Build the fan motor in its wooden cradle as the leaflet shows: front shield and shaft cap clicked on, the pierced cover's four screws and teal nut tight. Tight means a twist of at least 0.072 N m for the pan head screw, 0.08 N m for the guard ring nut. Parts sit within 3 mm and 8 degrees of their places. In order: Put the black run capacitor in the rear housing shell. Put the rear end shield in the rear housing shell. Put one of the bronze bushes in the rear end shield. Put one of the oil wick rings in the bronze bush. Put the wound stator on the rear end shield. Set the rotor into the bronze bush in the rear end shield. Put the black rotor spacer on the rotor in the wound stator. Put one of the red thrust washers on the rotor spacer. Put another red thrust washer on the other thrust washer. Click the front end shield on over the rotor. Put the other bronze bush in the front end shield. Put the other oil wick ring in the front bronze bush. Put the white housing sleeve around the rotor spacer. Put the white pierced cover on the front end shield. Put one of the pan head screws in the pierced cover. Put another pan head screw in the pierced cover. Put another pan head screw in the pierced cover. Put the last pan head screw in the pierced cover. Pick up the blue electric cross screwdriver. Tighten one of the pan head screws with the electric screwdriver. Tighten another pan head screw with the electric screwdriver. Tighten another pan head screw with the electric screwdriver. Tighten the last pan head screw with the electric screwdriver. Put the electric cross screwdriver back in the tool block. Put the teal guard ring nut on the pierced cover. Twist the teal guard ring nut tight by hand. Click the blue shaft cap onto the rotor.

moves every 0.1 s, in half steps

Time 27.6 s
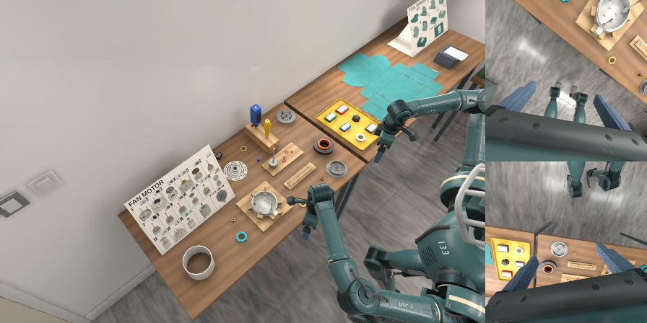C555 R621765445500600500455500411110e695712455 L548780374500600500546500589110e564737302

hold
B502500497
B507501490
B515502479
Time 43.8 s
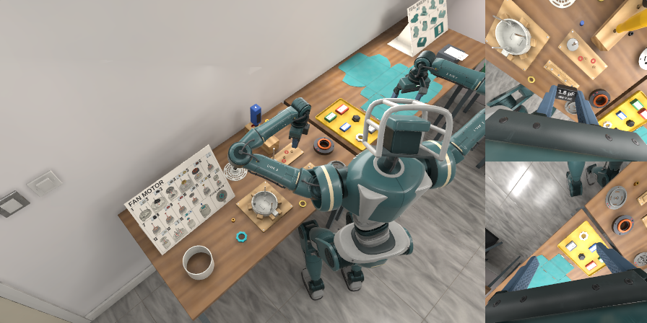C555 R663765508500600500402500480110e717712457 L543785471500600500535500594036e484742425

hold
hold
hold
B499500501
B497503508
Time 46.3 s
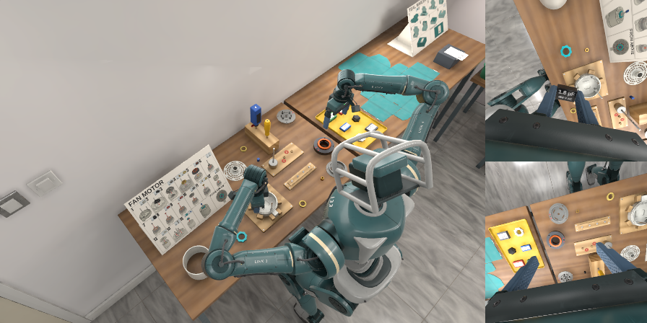C555 R584765485500600500424500435110e657712467 L499782395500600500486500599036e469742326

L515492545500530500500
L522536579500550500500
L527570593500568500500
L527584589500578500500e498522598
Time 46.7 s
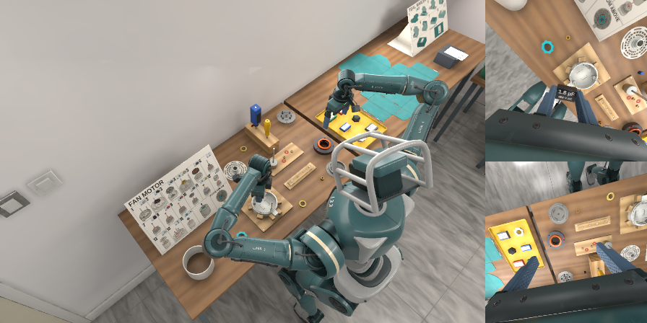C555 R584765485500600500424500435110e657712467 L503791410500600499526501597036e468741341

L527594583502584500500e501532592
L524600577502580500500e505542586
L519614561502566500500e504552568
L512624543502550500500
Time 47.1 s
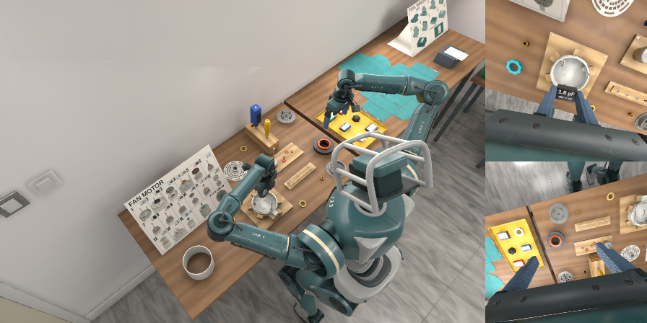C555 R584765485500600500424500435110e657712467 L508813424500600499571500571036e468750359

L505626522502528500500
L500618508
L500592500
L498560498
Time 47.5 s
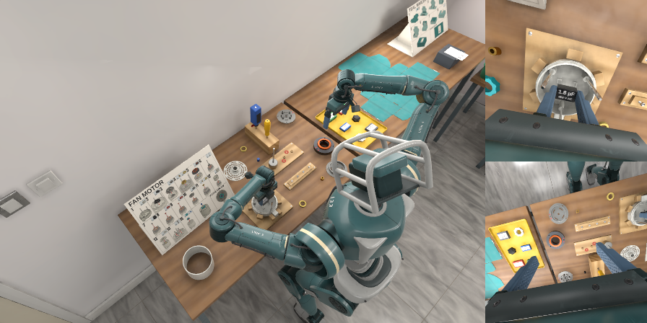C555 R584765485500600500424500435110e657712467 L509835426501600500576500565036e469762364

L498530498
hold
hold
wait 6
L502502500
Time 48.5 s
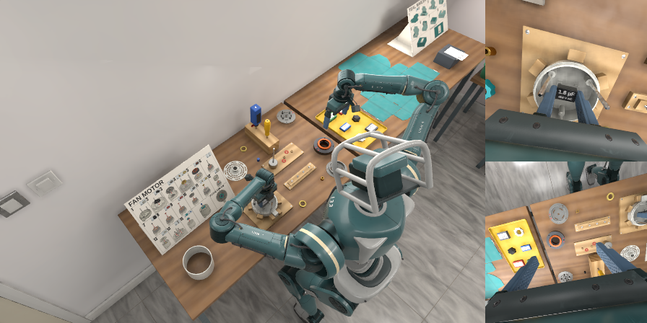C555 R584765485500600500424500435110e657712467 L509837426500600500576500565036e469764364

L504504500502500500500
L504506500
hold
L500504500
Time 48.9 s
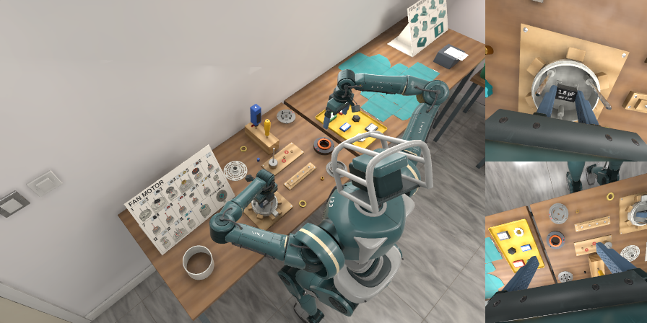C555 R584765485500600500424500435110e657712467 L509838426501600501576499565036e469764364

L500506500
L500508500
L498506500
L500506500
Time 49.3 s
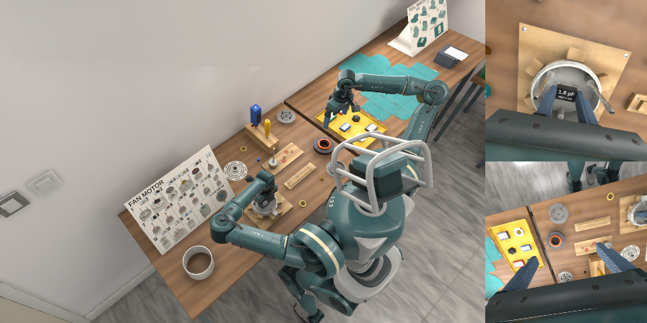C555 R584765485500600500424500435110e657712467 L509839426501600501576499565036e469765364

hold
L500500500
L500500500
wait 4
L500500500500500500510
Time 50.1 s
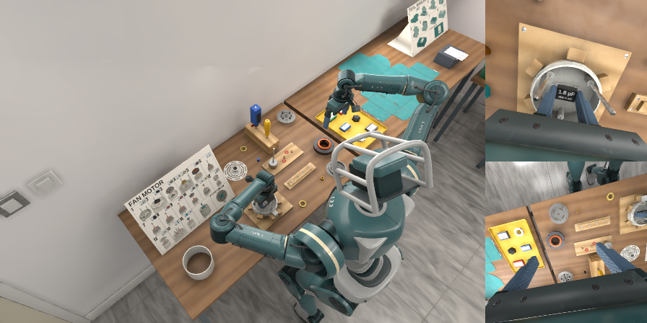C555 R584765485500600500424500435110e657712467 L509840426501600501576499565036e469765364

L500500500500500500507
hold
hold
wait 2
L502478500
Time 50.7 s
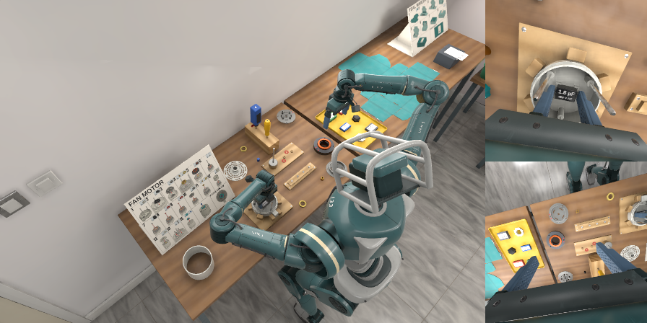C555 R584765485500600500424500435110e657712467 L509840426501600501576499565043e469765364

L502452500
L500418502
L498396498
L485390479500498500500
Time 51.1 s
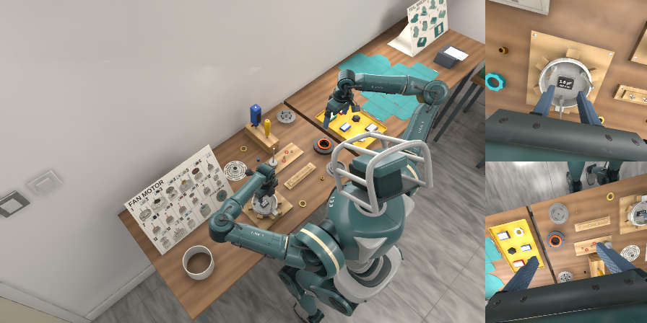C555 R584765485500600500424500435110e657712467 L509824426500600501576499565043e468758363

L469400454500494500500
L450424425500488500500
L434448404498484500500e489482380
L426464392498480500500e496496364
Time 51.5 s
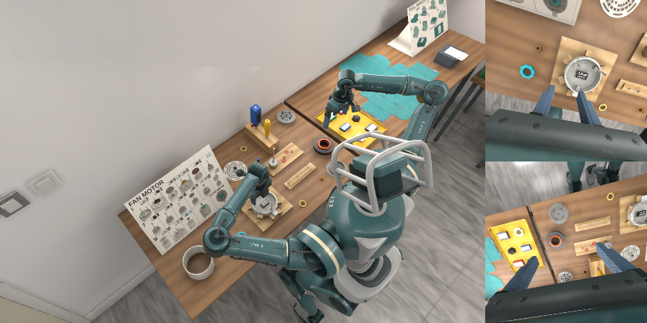C555 R584765485500600499424500435110e657712467 L499807412500600502571499570043e466751344

L424470390498478500500e508504363
L426476388498478500500
L426480388498478500500
L423484386498478500500
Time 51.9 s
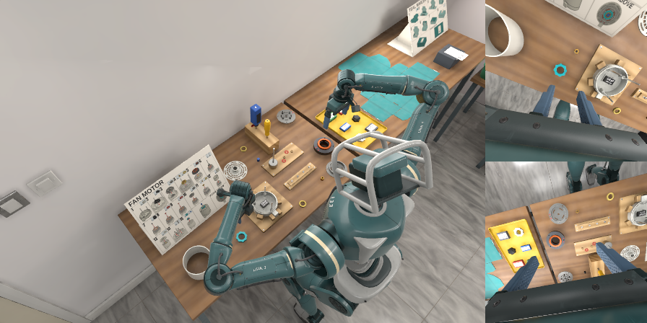C555 R584765485500600499424500435110e657713467 L484801389500600501559499581043e469754315

L424490388496480500500
L424496390496482500500
L430504398498484500500
L447516421498488500500
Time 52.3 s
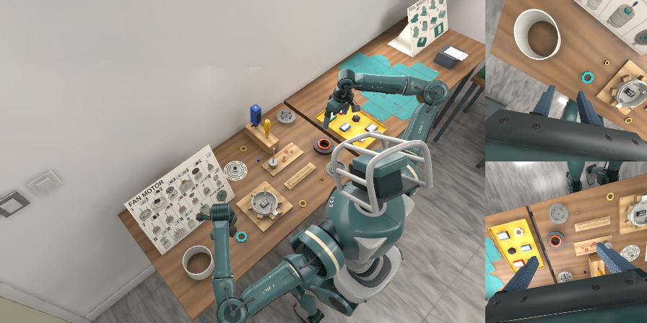C555 R584765485500600500424500435110e657712467 L468800367500600501548499588043e479761294

L467524450498492500500
L483518477
L494508492
hold
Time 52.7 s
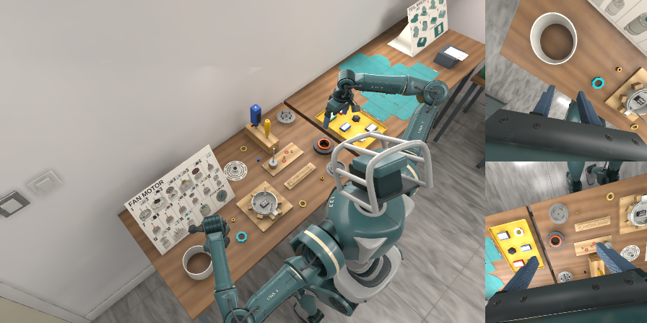C555 R584765485500600500424500435110e657712467 L464803361500600500545500589043e483763289

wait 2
R502500502
R508500504500504500500
R515498509502508500500
R523498513502512502500e520502491
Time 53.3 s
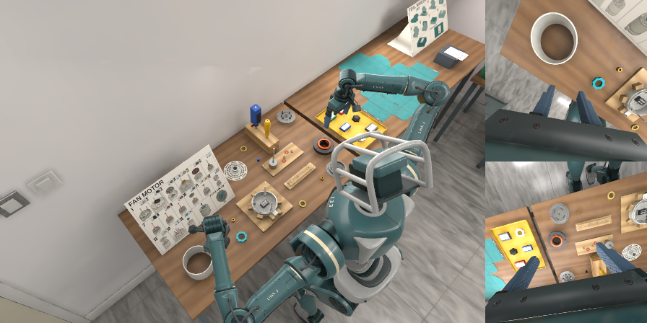C555 R585765486500600500423500437110e658713466 L464803361500600500545500589043e483763289

R531500516502516502500e527504488
R541500520502520502500e533508486
R547502521502522502500e537512486
R551504523502526502500e543516484
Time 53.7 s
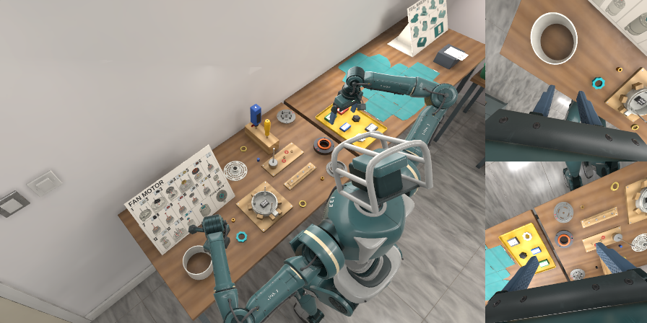C555 R593765490499600502415500448110e665715464 L464803361500600500545500589043e483763289

R555508521502528502500e547520483
R559512521500530504500e549526481
R561518517498532506500e551532481
R559524515496532506500e551538483
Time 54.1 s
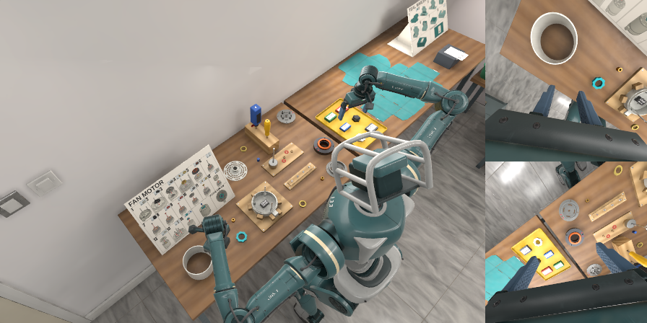C555 R606768494496600502405497468110e675720460 L464803361500600500545500589043e483763289

R555530511496532504500e547544487
R550536507494530504500e545550489
R544542502492528506500
R534548496490526507500e536560496
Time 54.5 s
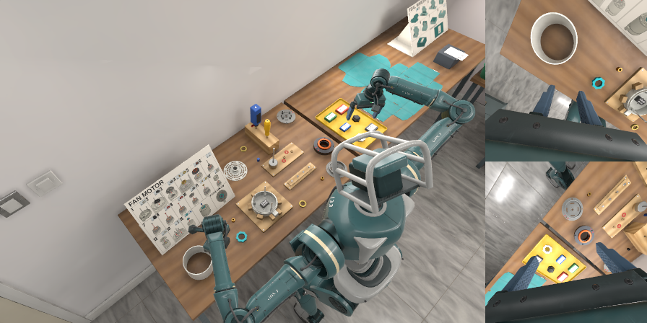C555 R616775495491600499401491489110e685731457 L464803361500600500545500589043e483763289

R522550493488524507500e528564502
R509552489488520505500e521564509
R499552486488516505500e513564513
R489552485490512503500e505562518
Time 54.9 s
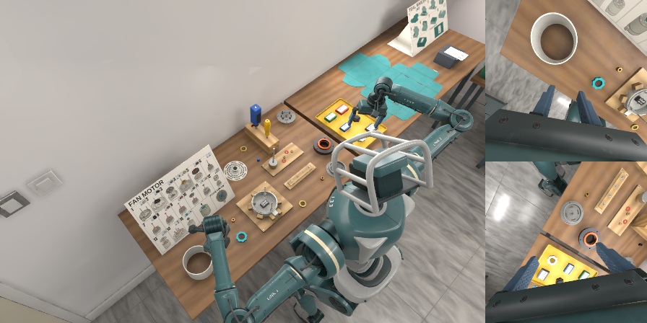C555 R618786493486599493401486505110e690745459 L464803361500600500545500589043e483763289

R479548483490510501500e495560524
R471544482492508500500e488556529
R465540478494504500500e484552531
R461534478496500498500e480540531
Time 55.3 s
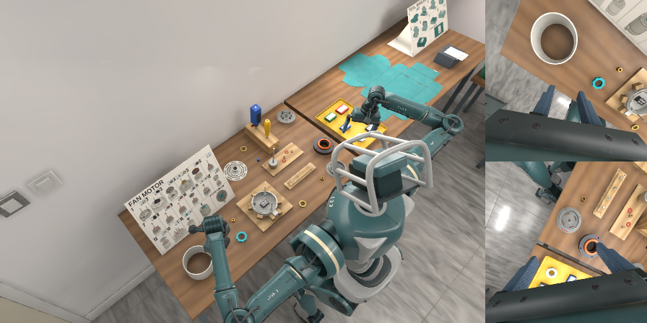C555 R613796489485598488402486512110e688757464 L464803361500600500545500589043e483763289

R459530478498498496500e472534534
R459524478500498496500e468528534
R461518480502498494500e468520532 Le500500500
R463514482504498494500e466512532 Le500502500
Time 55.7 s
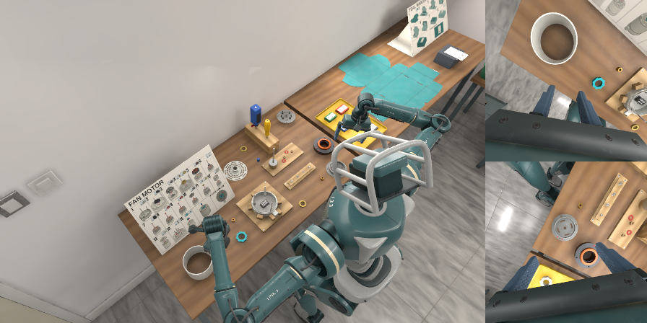C555 R604801484489599487401490510110e682763471 L464803361500600500545500589043e483763289

R467510484506496494500e466504530 Le500504500
R471510486508496494500e467500526 Le500504500
R475506487508496494500e469496524 Le500504500
R479504489508496494500e471492522 Le500504500
